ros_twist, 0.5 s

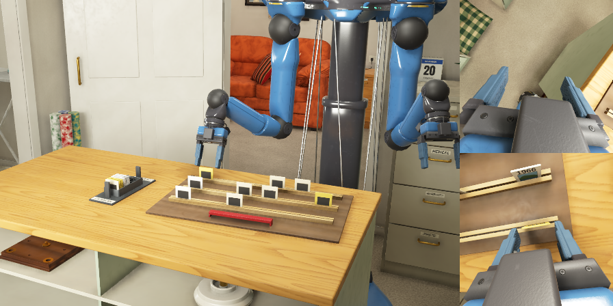R 416 -386 68, 43 -1 -90, -2 -100 0, 62. L 411 344 147, 45 17 -88, 36 -93 0, 94. Base. Camera 1997 205 629, -91 -30 -30, -31 95 1

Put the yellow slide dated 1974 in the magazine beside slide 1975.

right_twist: {linear: {x: 0.001, y: 0.000, z: -0.027}, angular: {x: 0.00, y: 0.00, z: 0.00}}
right_gripper: {position: 0.045}
left_twist: {linear: {x: 0.000, y: 0.000, z: 0.000}, angular: {x: 0.00, y: 0.00, z: 0.00}}
left_gripper: {position: 0.094}
cmd_vel: {linear: {x: 0.000, y: 0.000}, angular: {z: 0.000}}
